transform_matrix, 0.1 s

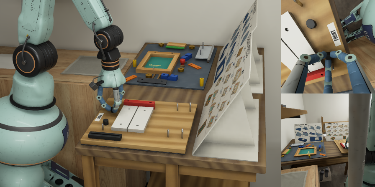R 219 -140 39, 0 0 -100, -27 96 0, 11, tips 0 -13 146, 12 7 145, -12 7 145. Base. Camera 150 -1589 766, 10 90 -42, 99 -13 -3
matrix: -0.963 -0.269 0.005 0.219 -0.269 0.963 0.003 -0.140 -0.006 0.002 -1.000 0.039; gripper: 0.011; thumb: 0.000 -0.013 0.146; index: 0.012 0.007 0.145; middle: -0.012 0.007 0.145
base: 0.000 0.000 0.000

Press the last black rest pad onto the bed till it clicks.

matrix: -0.963 -0.270 0.004 0.219 -0.270 0.963 0.004 -0.140 -0.005 0.003 -1.000 0.029; gripper: 0.036; thumb: 0.000 0.020 0.122; index: -0.027 -0.016 0.106; middle: 0.026 -0.015 0.107
